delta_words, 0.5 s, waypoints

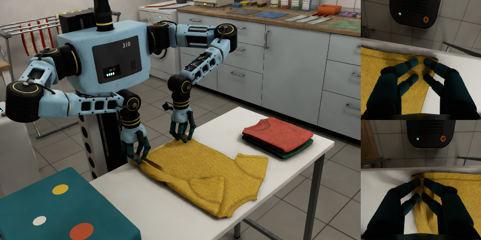R -194 659 983, 2 100 1, 76 -2 65, 0, tips 18 -6 132, 19 9 132, -19 8 133, -19 -8 132. L -31 671 1125, 0 100 0, 63 0 77, 9, tips 19 13 131, 19 -13 131, -19 -12 131, -19 13 131. Base. Camera 688, -3 47 88, 100 6 0

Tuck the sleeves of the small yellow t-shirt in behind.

R right 18 up 4 away 16 tipaway 0t500534475i500453458m500453457r500546456 L down 2 ccw 1 open 1t500500500i500500500m500500500r500500500 B500500500
